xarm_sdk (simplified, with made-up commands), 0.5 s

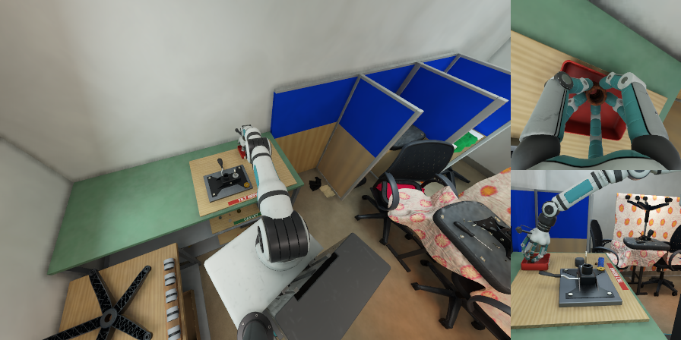R 780 -377 879, 35 -18 -92, -69 -71 -12, 27, tips 0 -22 145, 22 -7 145, 12 17 145, -13 18 145, -21 -7 145. Base. Camera 3 139 1814, 47 -37 -80, -61 -79 0
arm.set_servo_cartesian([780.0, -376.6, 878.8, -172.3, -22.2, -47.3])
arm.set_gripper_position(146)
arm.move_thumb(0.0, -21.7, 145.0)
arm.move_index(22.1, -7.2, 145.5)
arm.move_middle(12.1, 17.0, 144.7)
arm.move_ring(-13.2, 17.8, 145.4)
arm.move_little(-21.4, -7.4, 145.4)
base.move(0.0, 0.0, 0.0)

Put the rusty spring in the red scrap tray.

arm.set_servo_cartesian([780.3, -376.8, 875.3, -172.3, -22.3, -47.3])
arm.set_gripper_position(66)
arm.move_thumb(0.0, -12.2, 140.5)
arm.move_index(11.6, -7.7, 141.0)
arm.move_middle(8.8, 10.4, 141.3)
arm.move_ring(-11.0, 5.9, 140.4)
arm.move_little(-7.9, -0.3, 137.9)
base.move(-0.2, 0.0, 0.0)
